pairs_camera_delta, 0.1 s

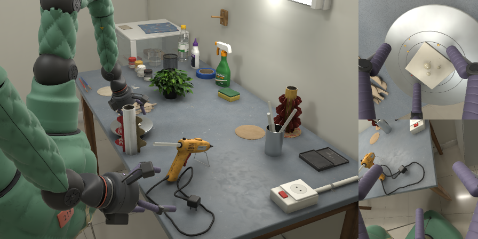R -46 172 919, 69 18 70, 62 35 -70, 102. L -182 1 1669, 29 74 60, 9 61 -79, 86. Camera 1574, 0 -89 -46

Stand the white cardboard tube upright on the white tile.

R: position x=+0 y=+0 z=+0 rotation rx=+0.0 ry=+0.0 rz=-0.1 | L: position x=-1 y=-9 z=-6 rotation rx=+0.5 ry=-0.9 rz=-0.4
